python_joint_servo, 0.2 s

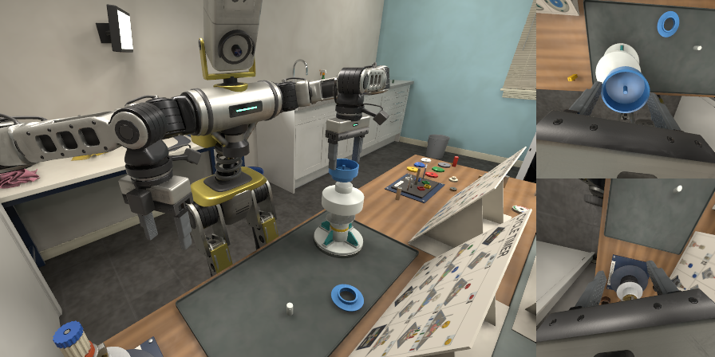R joints 109 87 -97 128 -82 98 105, 311 -344 275, 0 0 -100, 89 45 0, 70. L joints 102 44 -88 120 -78 94 66, 362 139 298, 1 0 -100, -18 -98 0, 78. Torso joints 457. Base. Camera 728 -448 578, -69 58 -44, 66 75 -3
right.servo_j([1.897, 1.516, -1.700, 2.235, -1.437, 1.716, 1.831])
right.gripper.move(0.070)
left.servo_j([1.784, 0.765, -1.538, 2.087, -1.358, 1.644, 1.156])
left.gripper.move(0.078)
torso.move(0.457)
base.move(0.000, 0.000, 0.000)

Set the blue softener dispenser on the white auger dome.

right.servo_j([1.896, 1.516, -1.701, 2.233, -1.439, 1.716, 1.829])
left.servo_j([1.758, 0.828, -1.551, 2.127, -1.386, 1.637, 1.129])
left.gripper.move(0.068)
